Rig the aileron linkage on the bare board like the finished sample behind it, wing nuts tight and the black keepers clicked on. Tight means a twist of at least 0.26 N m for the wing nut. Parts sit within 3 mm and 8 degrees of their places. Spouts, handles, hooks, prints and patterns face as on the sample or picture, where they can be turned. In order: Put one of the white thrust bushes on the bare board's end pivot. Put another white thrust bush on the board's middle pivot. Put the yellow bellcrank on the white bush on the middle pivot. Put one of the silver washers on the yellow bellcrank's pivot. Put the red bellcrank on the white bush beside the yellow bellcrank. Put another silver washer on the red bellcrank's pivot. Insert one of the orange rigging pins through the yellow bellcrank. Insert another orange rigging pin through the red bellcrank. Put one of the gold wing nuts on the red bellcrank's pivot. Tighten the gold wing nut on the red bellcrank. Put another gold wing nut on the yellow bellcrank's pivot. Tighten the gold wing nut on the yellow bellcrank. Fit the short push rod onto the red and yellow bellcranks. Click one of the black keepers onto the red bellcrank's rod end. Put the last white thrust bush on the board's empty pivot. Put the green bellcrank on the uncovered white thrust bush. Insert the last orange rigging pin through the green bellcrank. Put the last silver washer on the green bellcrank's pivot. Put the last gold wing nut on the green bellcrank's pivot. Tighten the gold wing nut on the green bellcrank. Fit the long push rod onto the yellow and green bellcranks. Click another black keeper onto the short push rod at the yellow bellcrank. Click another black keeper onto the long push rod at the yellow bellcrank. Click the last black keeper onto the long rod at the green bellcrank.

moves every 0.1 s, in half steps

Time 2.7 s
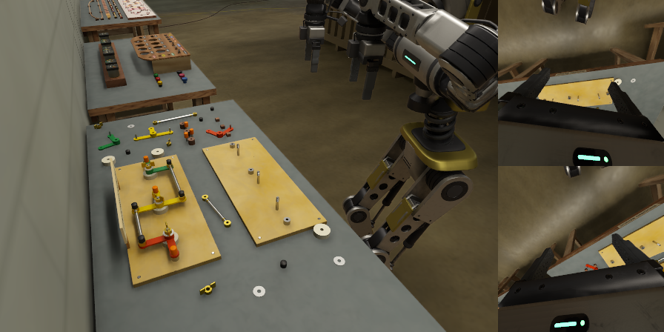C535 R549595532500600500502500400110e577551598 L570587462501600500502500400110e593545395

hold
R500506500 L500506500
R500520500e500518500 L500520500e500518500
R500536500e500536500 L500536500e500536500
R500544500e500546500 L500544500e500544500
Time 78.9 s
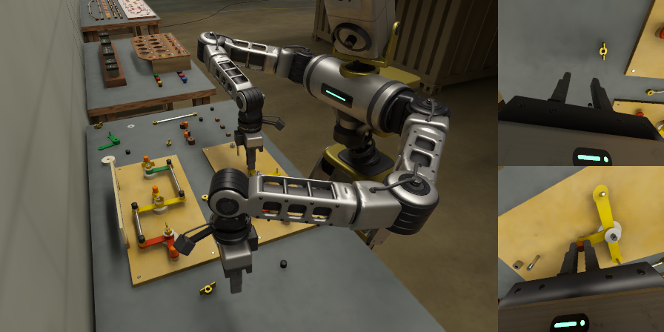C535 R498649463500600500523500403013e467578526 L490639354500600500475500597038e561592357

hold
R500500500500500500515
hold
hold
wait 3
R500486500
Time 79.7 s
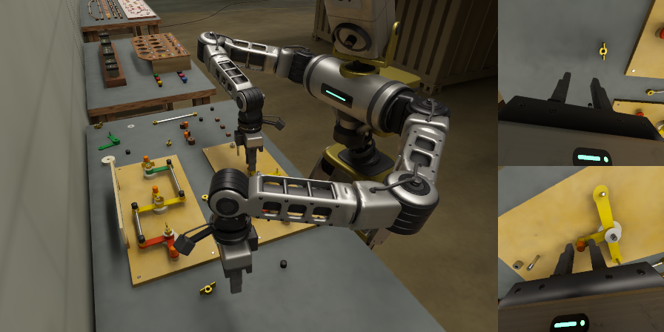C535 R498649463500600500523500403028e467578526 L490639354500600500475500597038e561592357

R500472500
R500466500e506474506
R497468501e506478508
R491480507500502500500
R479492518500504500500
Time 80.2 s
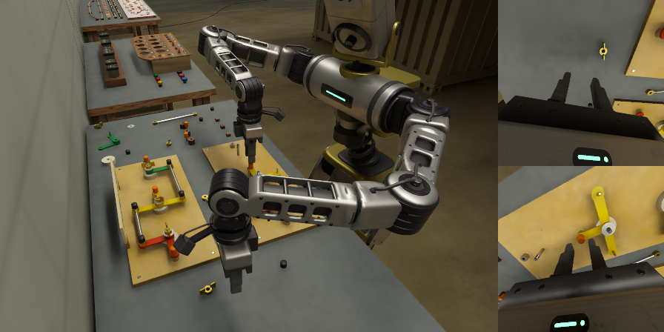C535 R497641463500600500522500402028e469573528 L490639353500600500475500597038e561592357

R459500538500506500500
R440500555500510500500
R427500567500512500500
R419500573500514500500
R416500576500514500500e539516586
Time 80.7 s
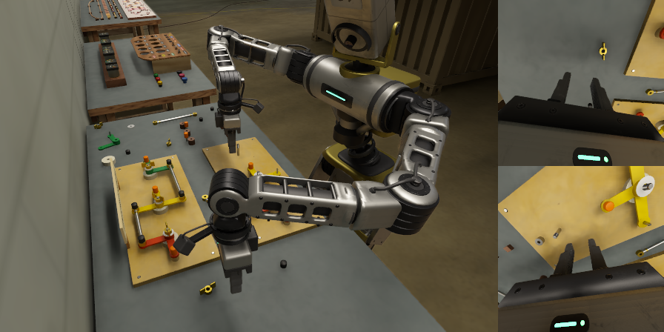C535 R481641478500600500513500401028e474578550 L490640354500600500475500597038e561592357

R416502576502514501500
R416500574502514501500
R418500575500514500500
R418500575499514502500
R418500575501516503500
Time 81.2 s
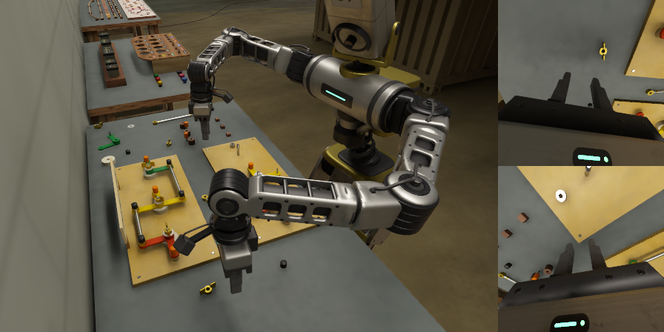C535 R459641498501600499500499400028e484584566 L490639354500600500475500597038e561592357

R419506573502514501500
R422512570502514501500
R436518556500512500500
R454520539499508502500
R475516523
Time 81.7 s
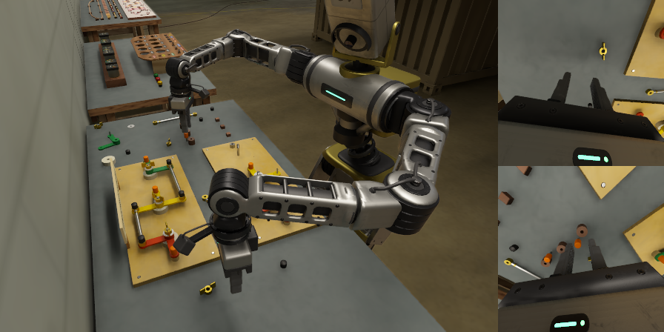C535 R441645515501600499489500401028e487587570 L490640354500600500475500597038e561592357

R490506509
hold
hold
hold
hold
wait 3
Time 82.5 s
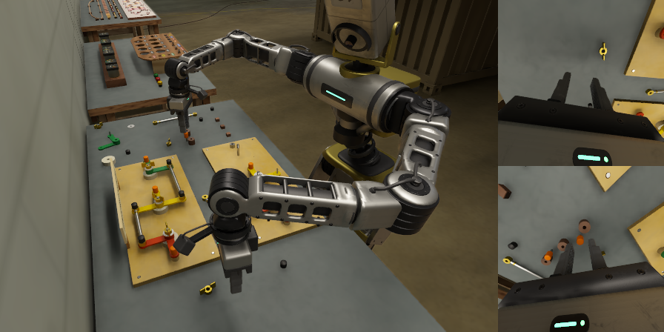C535 R440646516500600500488500401028e488587570 L490639354500600500475500597038e561592357

R500512500
R501524503
R503530503
R502528501
R500518500
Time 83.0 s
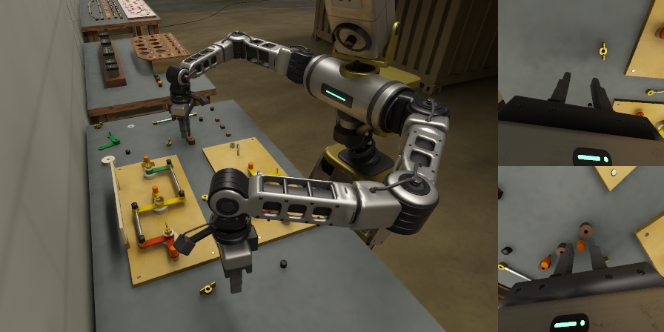C535 R440652516500600500488500401028e488588570 L490639354500600500475500597038e561592357

R500506500
hold
R500500500500500500478
hold
R500500500
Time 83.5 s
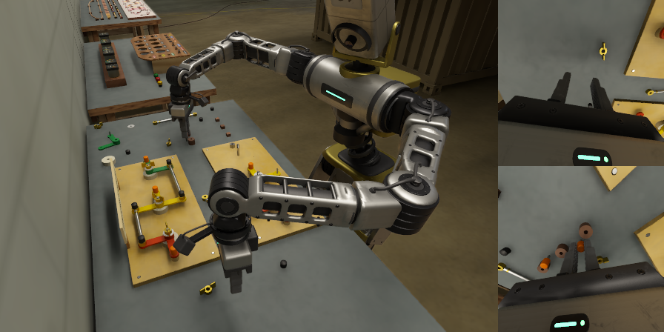C535 R440652516500600500488500401013e487588570 L490640354500600500475500597038e561592357

hold
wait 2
R500486500
R500468500
R501444496e501486498
R508430490e501478498
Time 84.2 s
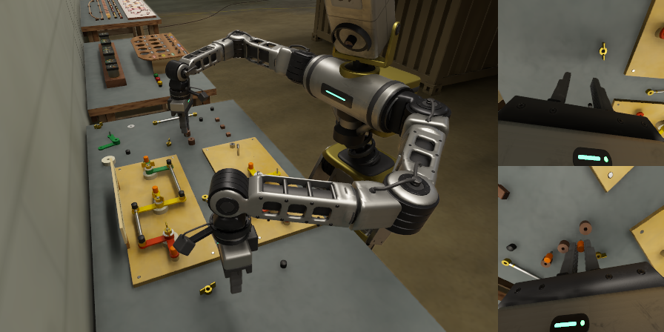C535 R440645516500600499488499401013e488587571 L490640354500600500475500597038e561592357

R521438471e496482494
R536456451
R552478431
R564492417
R568500412
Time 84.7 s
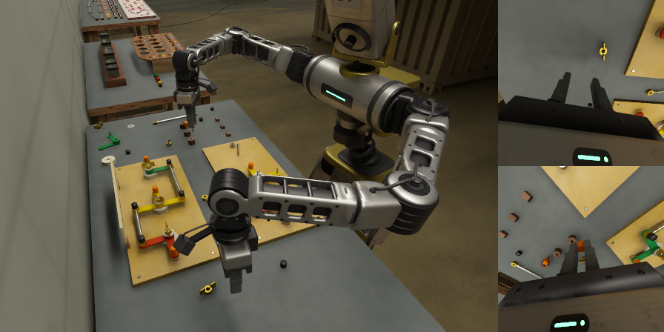C535 R451635502499600500488500401013e484582566 L490639354500600500475500597038e561592357

R568502412
R568500410e465472443
R568500410
R568500410
R568502412
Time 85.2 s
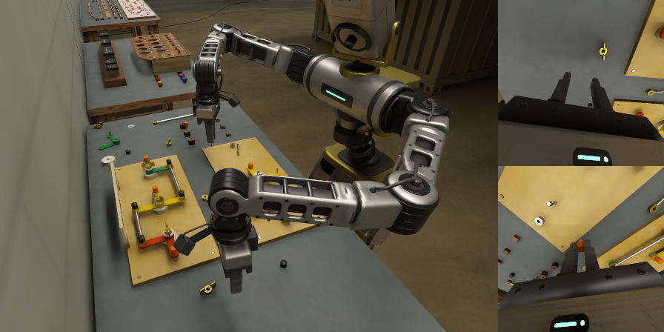C535 R469635478500600500488500401013e474576549 L490639354500600500475500597038e561592357

R566500411e472474411
R566498411
R566498411
R568500410
R568500412e498486391
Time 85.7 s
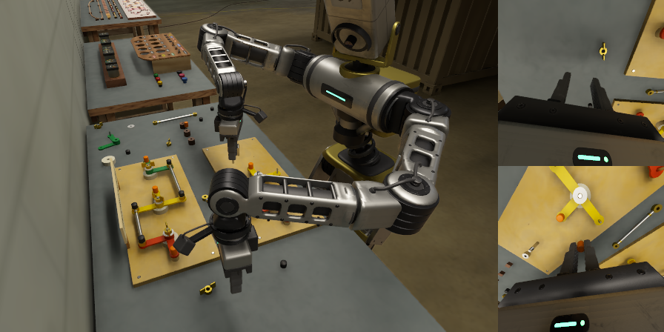C535 R487635454500600500488500401013e469571523 L490639354500600500475500597038e561592357

R568500412e509484391
R568500412e517488392
R568500410e524494392
R566500409e531498394
R566500411e540498400
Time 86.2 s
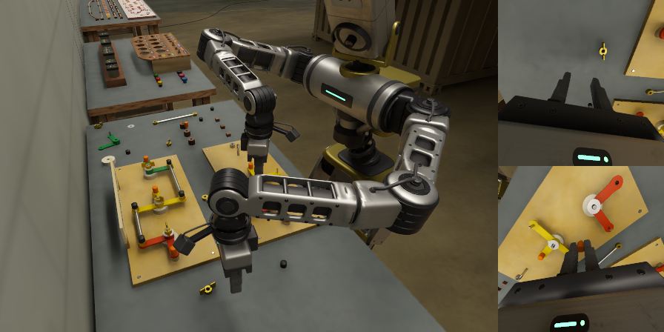C535 R505635429500600500488500401013e474568493 L490639354500600500475500597038e561592357

R567500413
R564500417
R553500430
R540502448
R521512471
